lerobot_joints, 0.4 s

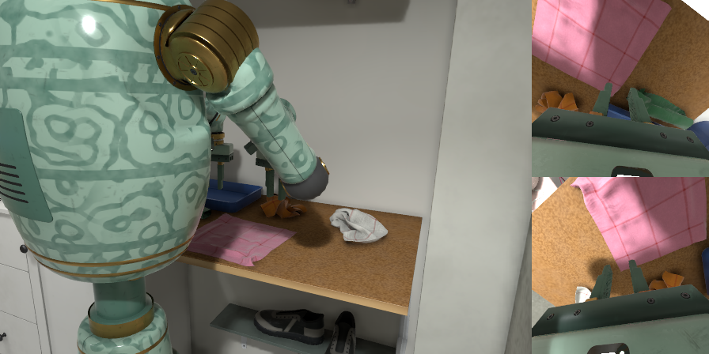R joints 42 9 -45 92 156 148 -6, 437 -69 133, -1 1 -100, 8 100 1, 30. L joints 46 28 -57 107 102 -134 -43, 399 127 133, 0 0 -100, -44 90 0, 30. Torso joints 458. Base. Camera -384 -652 440, 77 58 -25, 60 -80 1
{"right_j1.pos": 41.8, "right_j2.pos": 9.1, "right_j3.pos": -45.2, "right_j4.pos": 92.4, "right_j5.pos": 155.7, "right_j6.pos": 148.5, "right_j7.pos": -5.5, "right_grip.pos": 28, "left_j1.pos": 45.7, "left_j2.pos": 27.7, "left_j3.pos": -56.9, "left_j4.pos": 106.9, "left_j5.pos": 102.1, "left_j6.pos": -134.1, "left_j7.pos": -42.8, "left_grip.pos": 27, "t1.pos": 458.3, "forward.pos": 0.0, "left.pos": 0.0, "turn_left.pos": 0.0}

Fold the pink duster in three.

{"right_j1.pos": 38.5, "right_j2.pos": -0.8, "right_j3.pos": -34.3, "right_j4.pos": 77.6, "right_j5.pos": 148.2, "right_j6.pos": 136.9, "right_j7.pos": -18.4, "right_grip.pos": 28, "left_j1.pos": 42.1, "left_j2.pos": 21.9, "left_j3.pos": -51.1, "left_j4.pos": 93.1, "left_j5.pos": 89.5, "left_j6.pos": -127.8, "left_j7.pos": -69.2, "left_grip.pos": 27, "t1.pos": 459.4, "forward.pos": 0.0, "left.pos": 0.1, "turn_left.pos": 0.0}
